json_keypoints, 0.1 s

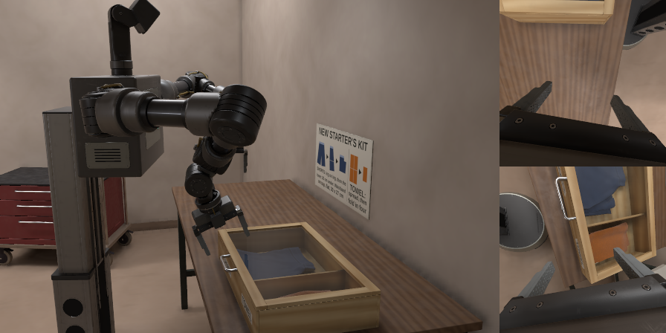R 361 -188 244, 32 25 -91, 90 21 37, 110. L 353 443 302, 1 0 -100, -100 -2 -1, 110. Base. Camera 415 -1374 717, 1 98 -22, 100 -1 -1
{"right": {"points": [322.8, -218.7, 353.3, 302.2, -201.9, 219.4, 419.7, -174.5, 267.9]}, "left": {"points": [352.1, 443.3, 422.4, 287.7, 441.9, 302.1, 417.7, 444.4, 302.7]}, "base": [0.0, 0.0, 0.000]}

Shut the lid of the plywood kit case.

{"done": true}
